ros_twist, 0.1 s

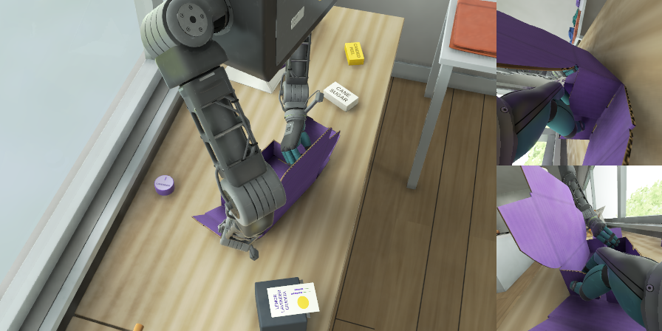R -67 -112 38, -69 24 -68, 13 97 20, 0, tips 24 45 121, 17 55 125, 4 53 125, -13 49 122. L 35 109 39, 64 -23 -73, 14 97 -18, 0, tips 13 -39 123, 18 -51 124, 2 -51 125, -12 -52 120. Base. Camera -539 909 1455, 34 -52 -78, -85 -53 -2

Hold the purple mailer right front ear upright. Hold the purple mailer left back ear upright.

right_twist: {linear: {x: 0.000, y: 0.000, z: 0.000}, angular: {x: 0.00, y: 0.00, z: 0.00}}
right_gripper: {position: 0.000}
right_thumb: {thumb_x: 0.000, thumb_y: 0.000, thumb_z: 0.000}
right_index: {index_x: 0.000, index_y: 0.000, index_z: 0.000}
right_middle: {middle_x: 0.000, middle_y: 0.000, middle_z: 0.000}
right_ring: {ring_x: 0.000, ring_y: 0.000, ring_z: 0.000}
left_twist: {linear: {x: 0.000, y: 0.000, z: 0.000}, angular: {x: 0.00, y: 0.00, z: 0.00}}
left_gripper: {position: 0.000}
left_thumb: {thumb_x: -0.009, thumb_y: 0.063, thumb_z: 0.012}
left_index: {index_x: -0.009, index_y: -0.041, index_z: 0.011}
left_middle: {middle_x: -0.007, middle_y: -0.040, middle_z: 0.011}
left_ring: {ring_x: 0.001, ring_y: -0.020, ring_z: 0.010}
cmd_vel: {linear: {x: 0.000, y: 0.000}, angular: {z: 0.00}}
